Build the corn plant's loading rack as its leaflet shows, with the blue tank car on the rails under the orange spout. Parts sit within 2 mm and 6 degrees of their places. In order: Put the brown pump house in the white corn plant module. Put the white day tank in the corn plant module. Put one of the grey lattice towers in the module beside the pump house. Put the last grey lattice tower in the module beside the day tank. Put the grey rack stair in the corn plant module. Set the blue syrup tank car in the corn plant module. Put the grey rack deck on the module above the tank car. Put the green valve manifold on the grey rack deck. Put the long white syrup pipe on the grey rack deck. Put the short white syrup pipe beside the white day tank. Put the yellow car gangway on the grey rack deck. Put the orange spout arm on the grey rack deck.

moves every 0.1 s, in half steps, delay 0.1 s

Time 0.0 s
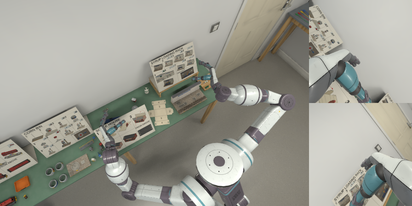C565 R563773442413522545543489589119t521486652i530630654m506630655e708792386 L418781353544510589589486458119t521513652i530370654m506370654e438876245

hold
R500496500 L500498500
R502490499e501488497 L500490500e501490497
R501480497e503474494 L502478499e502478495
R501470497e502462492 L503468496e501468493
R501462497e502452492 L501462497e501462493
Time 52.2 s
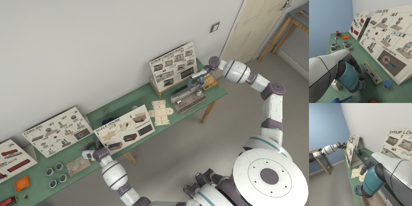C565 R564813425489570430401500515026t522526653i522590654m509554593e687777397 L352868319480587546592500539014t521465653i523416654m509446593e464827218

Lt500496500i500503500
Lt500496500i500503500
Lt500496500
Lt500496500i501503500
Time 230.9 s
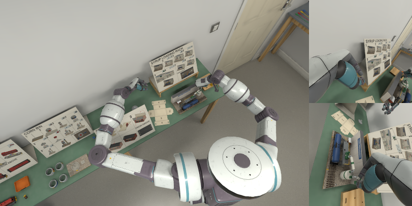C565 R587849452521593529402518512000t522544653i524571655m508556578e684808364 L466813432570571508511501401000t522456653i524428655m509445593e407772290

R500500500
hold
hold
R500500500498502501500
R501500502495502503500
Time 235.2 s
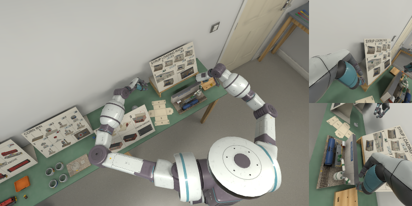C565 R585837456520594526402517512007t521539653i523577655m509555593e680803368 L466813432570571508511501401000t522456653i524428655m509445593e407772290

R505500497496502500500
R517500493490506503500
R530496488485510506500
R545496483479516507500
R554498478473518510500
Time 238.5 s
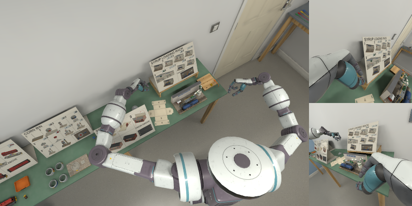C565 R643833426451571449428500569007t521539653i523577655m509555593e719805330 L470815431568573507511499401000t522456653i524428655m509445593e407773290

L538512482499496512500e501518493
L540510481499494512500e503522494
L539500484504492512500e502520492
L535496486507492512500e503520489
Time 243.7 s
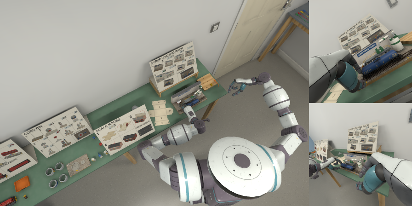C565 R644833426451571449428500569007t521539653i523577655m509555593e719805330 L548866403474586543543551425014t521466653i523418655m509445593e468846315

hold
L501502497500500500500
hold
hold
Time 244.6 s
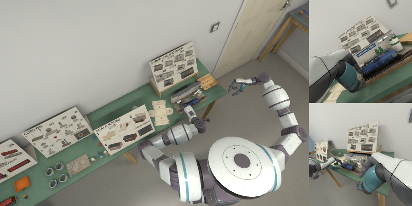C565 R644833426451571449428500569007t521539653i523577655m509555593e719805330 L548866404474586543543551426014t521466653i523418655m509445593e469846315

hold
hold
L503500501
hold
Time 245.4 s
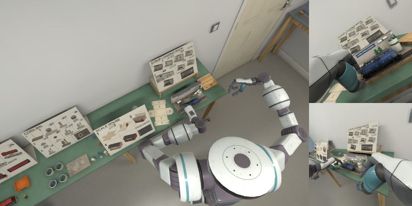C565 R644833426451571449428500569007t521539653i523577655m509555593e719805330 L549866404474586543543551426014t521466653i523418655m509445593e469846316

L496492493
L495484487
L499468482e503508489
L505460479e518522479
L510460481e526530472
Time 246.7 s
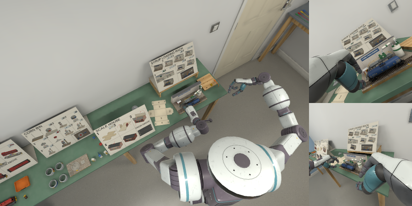C565 R644833426451571449428500569007t521539653i523577655m509555593e719805330 L550856399474586543543551425014t521466653i523418655m509445593e474852309

hold
R497504504500508500500t500497501i500503500 L483488507500504496500e490504481
R495508507502516499500t500495500i499505499 L465476514499506489500e477504462
R492514511502526499500 L442460520499512482500e447488460
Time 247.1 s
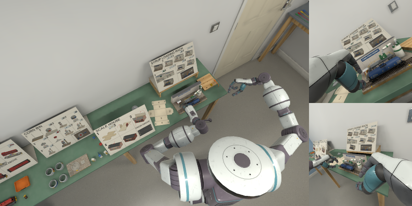C565 R643834427449571451430500572009t521537653i523579655m509555593e719805329 L548854400476587544543550425014t521466653i523418655m509445593e473852308

R490516515504534498500t500497500 L426448526499516478500e418466469
R486524517501538497500i500501500 L412444531498518476500e396448472
R487522518501540497500 L408438536497518474500e391436470
R487522518504540498500 L408436536496518472500e390426468
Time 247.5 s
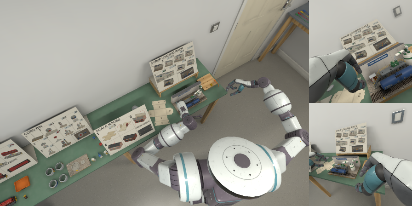C565 R640838431440572466452501587015t521533653i523582654m509555593e724804321 L532843406497590544542541419014t521466653i523418655m509445593e453844300

R486524517504540498500 L408436536496518471500
R484526517501542497500 L407438534494520472500
R484524517501542497500 L406436537495520473500
R485522519503540496500 L406436537495518473500e409404462
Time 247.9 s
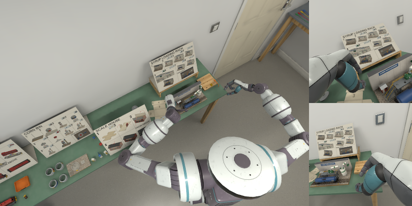C565 R638842435435574482475501597015t521533653i523582654m509555593e727803317 L516832412517590539538531413014t521466653i523418655m509445593e438832295

R483524518503540496500 L406438537494518472500
R483522518501540497500 L406438537492520472500
R482524517501540497500 L407440539492520472500
R483522518501540497500 L405436539491518471500
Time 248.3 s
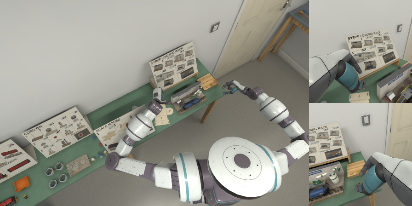C565 R635848440435576503506501600015t521533653i523582654m509555593e728803314 L497817420540586530529519406014t521466653i523418655m509445593e419808287

R481524519501542497500 L405438539491518471500
R481524519501542497500 L406438541490518473500
R480524522500542496500 L408440540490518473500
R481522524500542496500 L413442537489516476500
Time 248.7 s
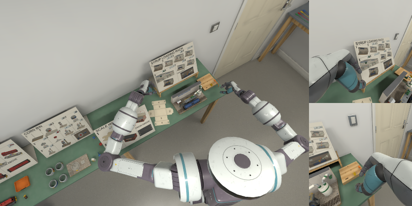C565 R632852444439577519530500595015t521533653i523582654m509555593e723812314 L481806426557580519521509403014t521466653i523418655m509445593e414799286

R481524524498542496500e437578514 L425450534490516478500
R482522521498542496500 L443460526493512483500
R483522523498542496500 L462474518494508489500
R481522524498542496500 L480484509497504495500
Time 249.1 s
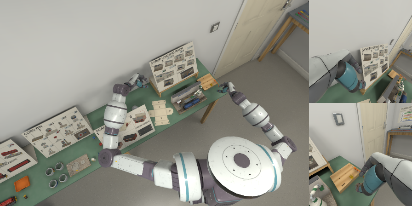C565 R628857450450579536559501581015t521533653i523582654m509555593e707831317 L467795432570571508511501401014t521466653i523418655m509445593e415796294

R480524522498542496500
R480524522497542495500e415552532
R480524522497542495500e415544537
R481522524498540496500
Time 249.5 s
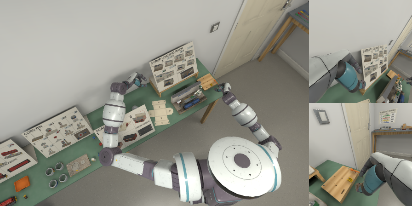C565 R625861454462580546577500564015t521533653i523582654m509555593e695840320 L466795432570571507510500401014t521466653i523418655m509445593e415796295

R482524521496536497500
R486516517496528497500
R491512512498520496500
R494506506499512498500
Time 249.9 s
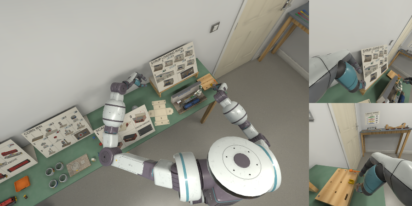C565 R623865458473582551589500546015t521533653i523582654m509555593e680846327 L466795432570571507510500401014t521466653i523418655m509445593e415796295

hold
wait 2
R500502500
hold
R499502503
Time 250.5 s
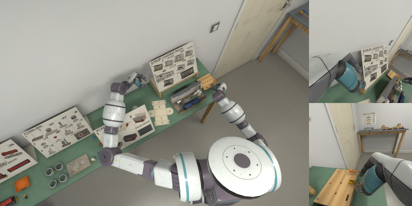C565 R622865459476582552591500542015t521533653i523582654m509555593e676847328 L466795432570571507510500401014t521466653i523418655m509445593e415796295

R493504517
R485508531e479496525
R482514535500502500500e476496527
R487520530
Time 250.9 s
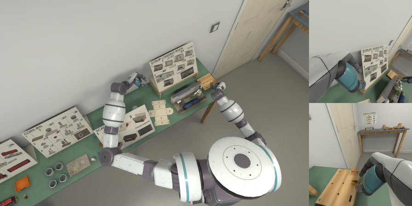C565 R621866463476582552591500542015t521533653i523582654m509555593e674847330 L466795432570571507510500401014t521466653i523418655m509445593e415796295

R492526518
R495524512
R497514504
hold
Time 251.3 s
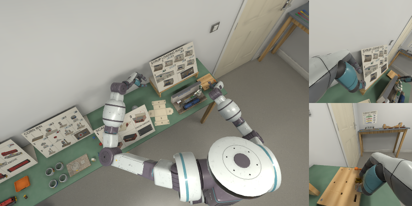C565 R619871466476582552591500542014t522534653i523582654m509555593e670847333 L466794432570571507510500401014t521466653i523418655m509445593e415796295

R501506502
hold
Rt498499500
hold
Rt497499500
R498506501
hold
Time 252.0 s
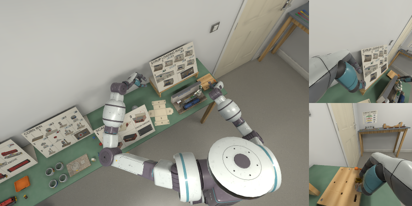C565 R619871466476582552591500542014t523534653i523582654m509555593e670848333 L466795432570571507510500401014t521466653i523418655m509445593e415796295

Rt497499500
Rt496498500
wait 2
Rt498502500i500498500
Rt499503500i500497500
Rt499504500
Rt499504500i500497500
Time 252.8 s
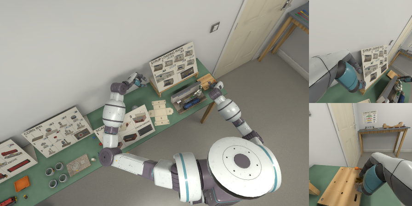C565 R618871466476582552591500542012t523535653i523581654m509555593e670848333 L466795432570571507510500401014t521466653i523418655m509445593e415796295

Rt498504500i500497500
Rt498504500i500497500
Rt498504500i500497500
Rt498505500i500497501
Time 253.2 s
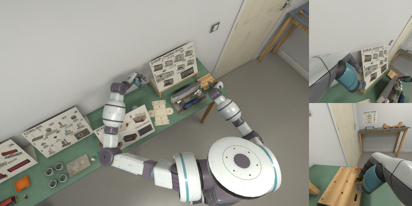C565 R618871466476582552591500542007t523539653i523577655m509555593e670848333 L466795432570571507510500401014t521466653i523418655m509445593e415796295

Rt498505500i501497501
Rt498505499i501495500
Rt498506500i501493500
Rt497504499i500496499
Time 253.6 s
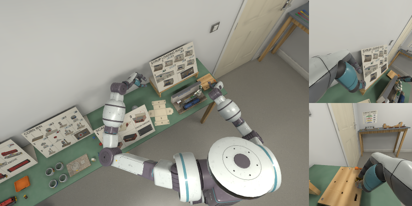C565 R618871466476582552591500542002t524542654i524574656m509555593e670848333 L466795432570571507510500401014t521466653i523418655m509445593e415796295

Rt498508497i501492497m500500497
Rt499512495i502488495m500499496
Rt499513496i502488496
Ri502488496m500500496
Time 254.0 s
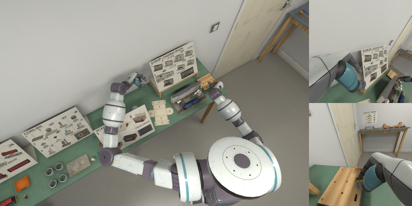C565 R618871466476582552591500542000t524543653i524572655m509554591e670848333 L466795432570571507510500401014t521466653i523418655m509445593e415796295

Rm500500496
Rm500500496
Rm500500496
R503498501
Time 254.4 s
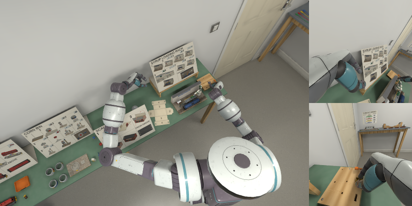C565 R618871466476582552591500542000t524543654i524572655m509554585e670848333 L466795432570571507510500401014t521466653i523418655m509445593e415796295

R503484501m500500496
R499468498
R494458494t499509497i501492497m500500496e503490510
R483452484t500506498i501495498m500501498e501492511
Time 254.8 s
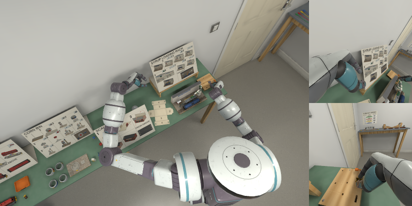C565 R618867466476582552591500541000t522543653i524572655m509554581e670847334 L466795432570571507510500401014t521466653i523418655m509445593e415796295

R470440473e495494512
R456428465i501493498m500501501e487498514
R450416461501498502500t501508498i501492498e483494518
R448410458499498503500t502509498i501491498m500501500e478494523
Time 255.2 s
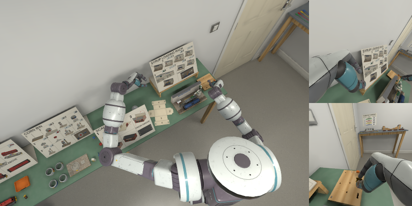C565 R613856462476582553591500541001t522543653i524573655m509555580e669846336 L466795432570571507510500401014t521466653i523418655m509445593e415796295

R447408456t502510497i502490497m500500499e474492528
R445410457498498501500t502511497i502489497e468490533
R443412458t502513496i502488496m500500499e464488535
R438426452498498501500e460492531
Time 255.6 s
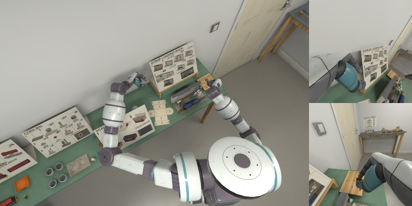C565 R601835452474581553590501543000t523543653i524573655m509556579e662844343 L466795432570571507510500401014t521466653i523418655m509445593e415796295

R426448442499498503500e452500521
R421486438499496503500e452514503
R421528438e457528482
R425558440498498501500e462536468
